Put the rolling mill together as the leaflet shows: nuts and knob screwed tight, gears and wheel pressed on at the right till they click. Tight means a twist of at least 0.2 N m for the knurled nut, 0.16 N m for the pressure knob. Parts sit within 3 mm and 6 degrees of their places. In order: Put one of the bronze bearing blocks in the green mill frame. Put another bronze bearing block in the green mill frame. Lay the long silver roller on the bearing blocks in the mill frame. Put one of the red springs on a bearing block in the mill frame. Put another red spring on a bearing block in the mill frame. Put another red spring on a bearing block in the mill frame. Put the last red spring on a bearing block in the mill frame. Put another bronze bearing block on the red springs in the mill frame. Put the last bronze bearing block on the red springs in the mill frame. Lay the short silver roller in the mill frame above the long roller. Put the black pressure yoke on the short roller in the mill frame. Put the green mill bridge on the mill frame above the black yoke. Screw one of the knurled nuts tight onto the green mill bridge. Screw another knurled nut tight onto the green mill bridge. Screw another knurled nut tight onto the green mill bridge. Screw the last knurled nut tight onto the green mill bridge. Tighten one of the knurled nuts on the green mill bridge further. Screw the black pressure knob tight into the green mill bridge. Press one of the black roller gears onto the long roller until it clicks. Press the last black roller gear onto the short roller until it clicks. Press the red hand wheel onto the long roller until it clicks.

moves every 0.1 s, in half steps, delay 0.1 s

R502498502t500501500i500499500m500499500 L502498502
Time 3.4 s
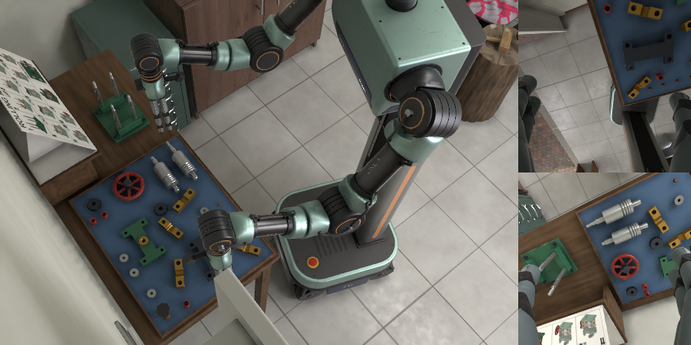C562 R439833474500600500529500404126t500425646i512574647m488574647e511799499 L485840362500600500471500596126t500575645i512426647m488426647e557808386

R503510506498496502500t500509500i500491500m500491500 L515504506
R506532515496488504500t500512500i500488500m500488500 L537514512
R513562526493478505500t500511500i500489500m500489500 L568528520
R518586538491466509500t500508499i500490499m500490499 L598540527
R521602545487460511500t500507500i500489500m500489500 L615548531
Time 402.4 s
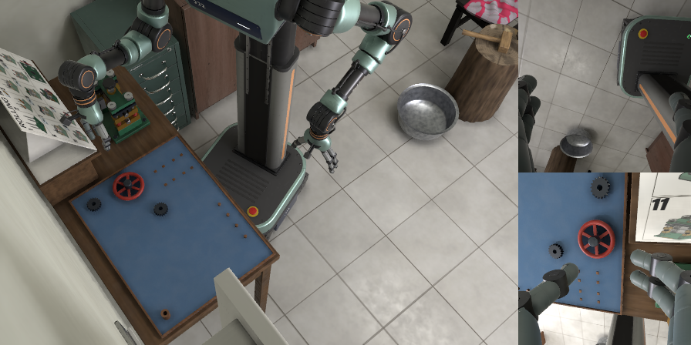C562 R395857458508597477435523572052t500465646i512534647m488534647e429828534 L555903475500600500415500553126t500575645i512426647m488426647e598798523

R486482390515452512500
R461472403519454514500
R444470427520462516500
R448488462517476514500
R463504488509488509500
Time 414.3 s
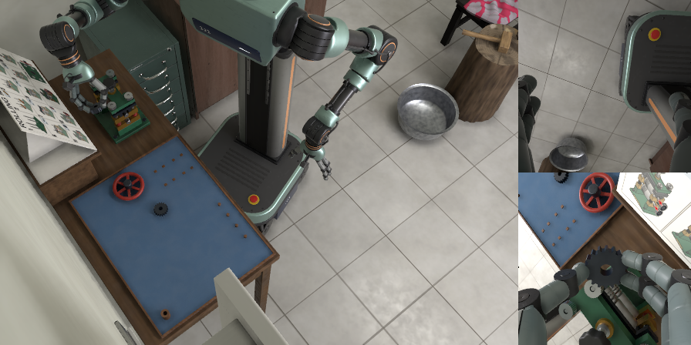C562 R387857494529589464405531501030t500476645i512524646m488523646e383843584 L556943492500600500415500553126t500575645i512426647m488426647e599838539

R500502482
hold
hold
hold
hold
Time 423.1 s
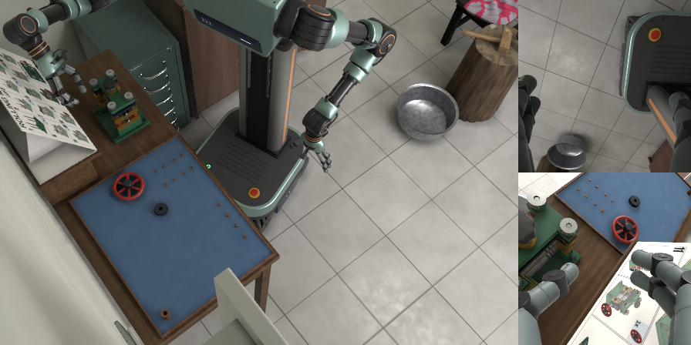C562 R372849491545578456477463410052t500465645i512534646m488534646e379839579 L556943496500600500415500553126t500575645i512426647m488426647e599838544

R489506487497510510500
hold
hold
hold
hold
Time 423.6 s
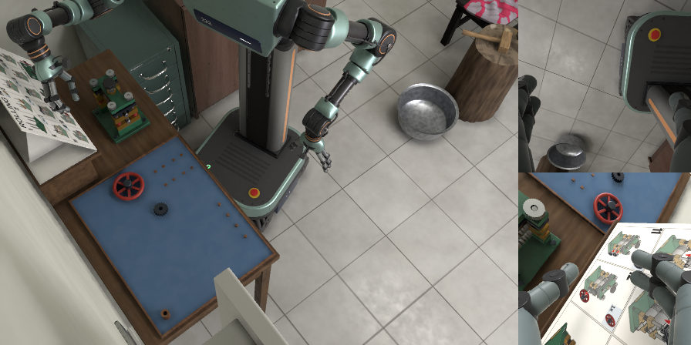C562 R370850488537580453474460412052t500465645i512534646m488534646e379840579 L556943496500600500415500553126t500575645i512426647m488426647e599838544

hold
B498501505
B494503518
B487506536
B482509551
B479511558
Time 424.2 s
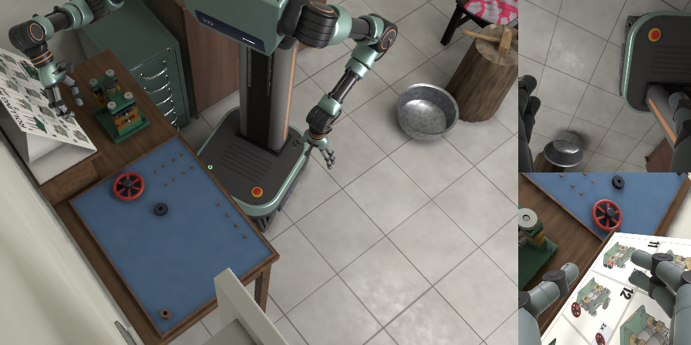C562 R375851482540580455479460411052t500465645i512534646m488534646e381840574 L561943501501600500412500548126t500575645i512426647m488426647e602838551

B479511559
B481509552
B486506538
B493503521
hold
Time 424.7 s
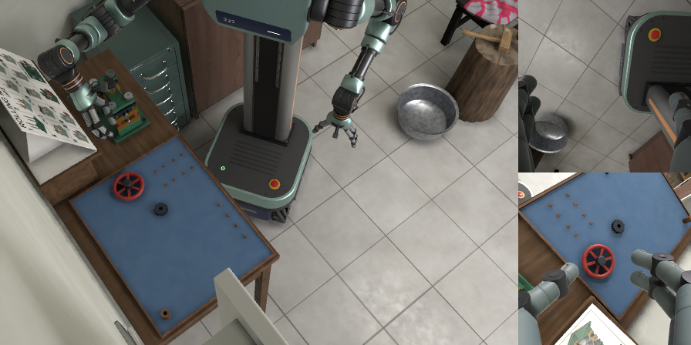C562 R404850466548580464498460408052t500465645i512534646m488534646e390840555 L582943521500600500405500530126t500575645i512426647m488426647e611838578

hold
hold
hold
hold
hold
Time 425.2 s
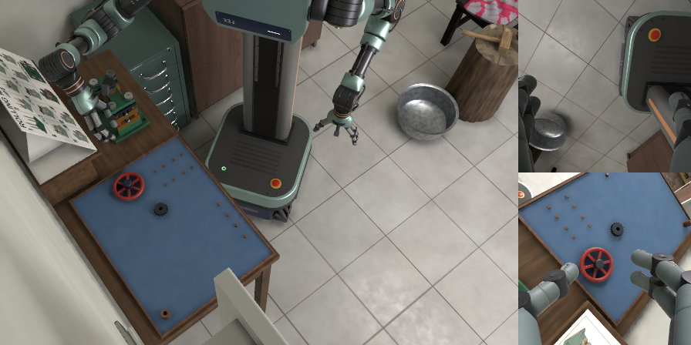C562 R403850465548580464498460408052t500465645i512534646m488534646e389840555 L581943520500600500404500530126t500575645i512426647m488426647e611838578

hold
hold
R512514487497498508500
R527530473494494519500
R546550453493488529500
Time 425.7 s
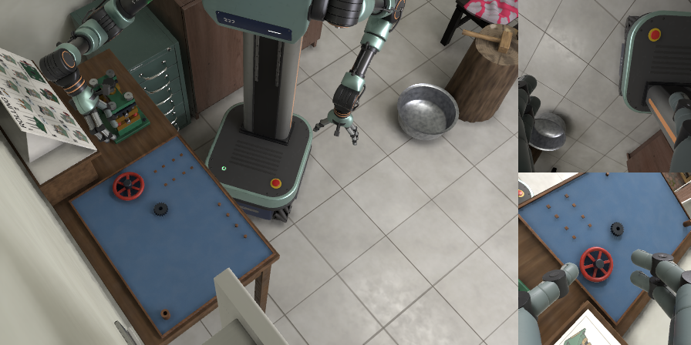C562 R404851464547581464499459409052t500465645i512534646m488534646e391841554 L581943521500600500404500530126t500575645i512426647m488426647e611838578

R555562438496484538500
R560566432501482540500
R560564432508482539500
R562566431514480538500
R562568431520476536500
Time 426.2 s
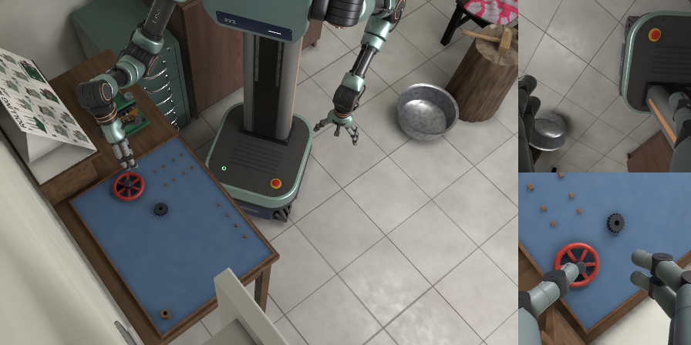C562 R417868449525591468525462411052t500465645i512534646m488534646e420856532 L581943520500600500404500530126t500575645i512426647m488426647e611838578

R558568434525476531500
R553566440527478525500
R544564447528480521500
R533558461522484517500
R519550478515490510500
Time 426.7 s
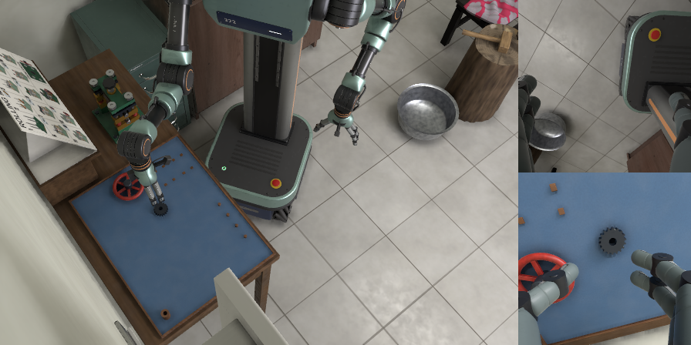C562 R432888431503600495551494414052t500465645i512534646m488534646e448846508 L582943520500600500404500530126t500575645i512426647m488426647e611838578

R509532491
hold
R498500502
hold
R500500502500500500500
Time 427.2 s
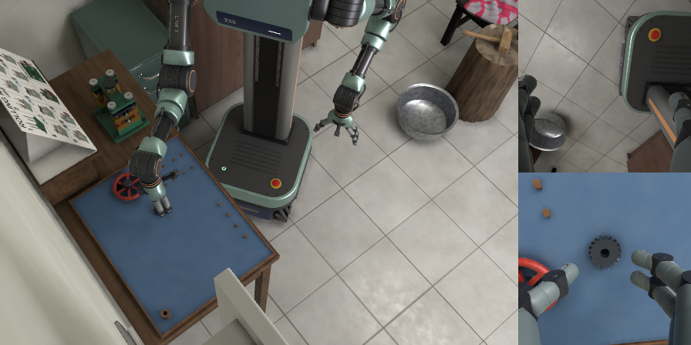C562 R434894429500600500554500416052t500465645i512534646m488534646e449844506 L582943521500600500404500530126t500575645i512426647m488426647e611838578

hold
R500506502
R500520504
R500534504
R500544502
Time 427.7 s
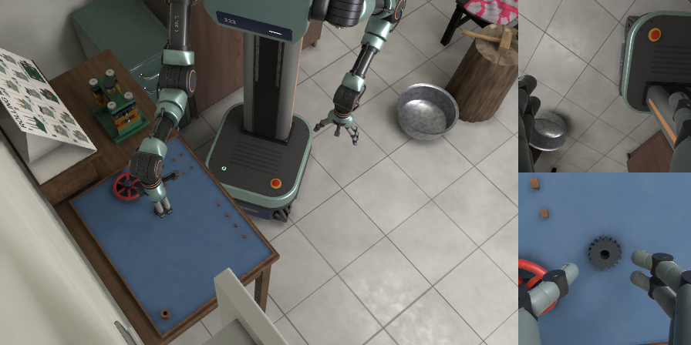C562 R434897429500600500554500416052t500465645i512534646m488534646e449845507 L582943520500600500404500530126t500575645i512426647m488426647e611838578

R498540502
R498528502
R500518504
hold
hold
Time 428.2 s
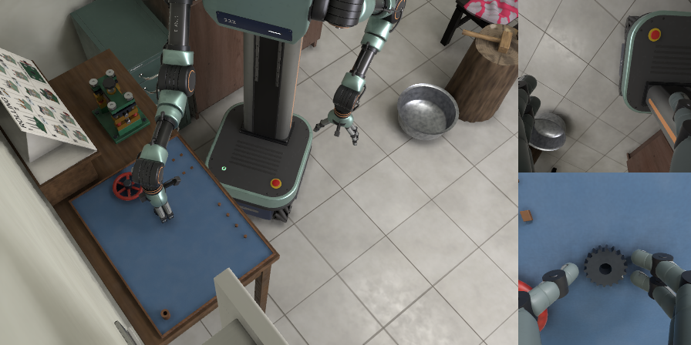C562 R434905429501600500554500416052t500465645i512534646m488534646e448845507 L582943520500600500404500530126t500575645i512426647m488426647e611838578

hold
Rt500507500i500493500m500493500
Rt500512500i500488500m500489500
Rt500512500i500488500m500489500
Rt500502500i500498500m500499500
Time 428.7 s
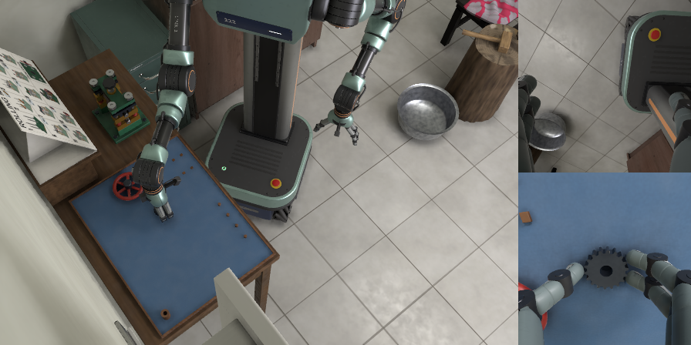C562 R434905429500600500554500416035t500474646i512525647m488526646e448845507 L582943520500600500404500530126t500575645i512426647m488426647e611838578

Rt500510497i500493498m500493498
Rt500520492i500486495m500485495
Rt500524490i500482494m500482494
Rt500516494i500488496m500487496
Rt500517494i500486496m500485496
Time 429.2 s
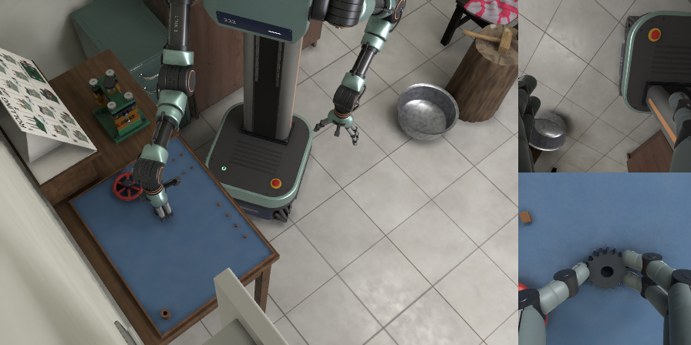C562 R434905429500600500554500416031t500477644i512524646m488525646e448845507 L582943520500600500404500530126t500575645i512426647m488426647e611838578

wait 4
R498498502
hold
hold
hold
R498484502
R500468504
R500448516495506493500
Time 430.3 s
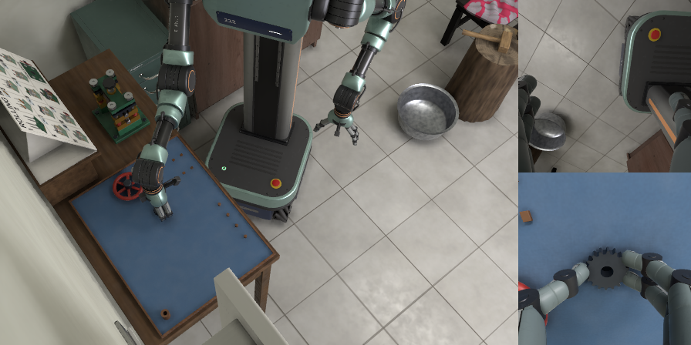C562 R434904429500600500554500416031t500476644i512524646m488525646e448845507 L582943520500600500404500530126t500575645i512426647m488426647e611838578

R500434532490514485500
R496432552485524474500t500519493i500485495m500483495
R497434566480530466500t500522492i500483495m500481494
R496438572480532462500t500524490i500481494m500479493
R498444568484530462500
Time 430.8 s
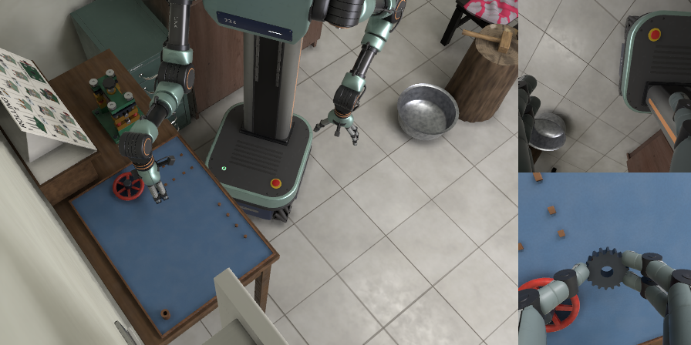C562 R434889438517598487538481409031t500476644i512524646m488525646e445855519 L582943520500600500404500530126t500575645i512426647m488426647e611838578

R499460558488524466500
R500484538493516477500
R502500520496508485500
R501502508
hold
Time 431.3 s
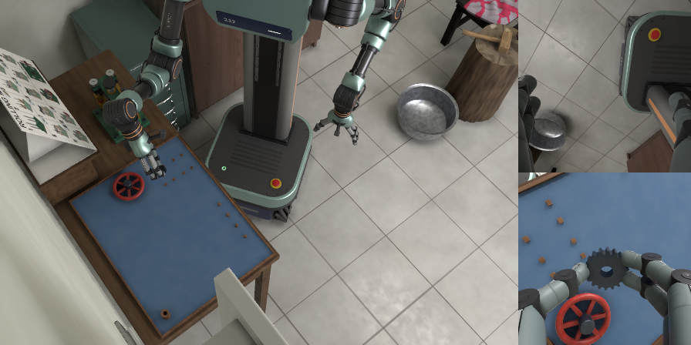C562 R434881451536589472514465407030t500477644i512523646m488525646e434863536 L581943521500600500404500530126t500575645i512426647m488426647e611838578

hold
B500500495
B500500482
B499500465
B499500449
